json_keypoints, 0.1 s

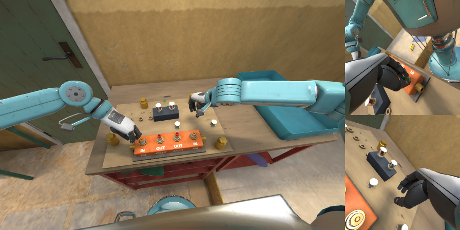R 494 -164 120, 0 0 -100, 97 25 0, 23, tips 15 28 125, 24 66 125, 7 66 126. L 390 126 129, 0 0 -100, 35 94 0, 5, tips 15 -36 124, 23 -55 125, 6 -58 125. Base. Head -8 51. Camera 160 -10 536, 62 -8 -78, -13 -99 0
{"right": {"points": [494.2, -163.8, 239.7, 473.7, -169.0, 119.7, 515.2, -158.2, 119.8], "thumb": [15.1, 27.9, 124.6], "index": [23.9, 65.9, 125.5], "middle": [6.6, 65.7, 125.6]}, "left": {"points": [389.8, 125.9, 249.1, 394.0, 137.9, 129.2, 385.2, 114.3, 129.1], "thumb": [15.4, -36.3, 123.8], "index": [23.5, -55.4, 125.3], "middle": [5.9, -57.6, 124.6]}, "base": [0.0, 0.0, 0.000], "head": [-0.132, 0.893]}

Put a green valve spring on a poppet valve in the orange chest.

{"right": {"points": [507.2, -177.6, 237.2, 486.4, -181.5, 117.2, 528.3, -173.7, 117.2], "thumb": [15.2, 28.0, 124.6], "index": [23.8, 65.9, 125.5], "middle": [6.5, 65.8, 125.6]}, "left": {"points": [391.1, 121.2, 250.2, 392.8, 130.6, 130.2, 388.9, 111.0, 130.3], "thumb": [16.3, -42.1, 122.1], "index": [23.4, -53.1, 124.5], "middle": [6.6, -55.0, 124.3]}, "base": [0.1, 0.0, 0.000], "head": [-0.131, 0.892]}
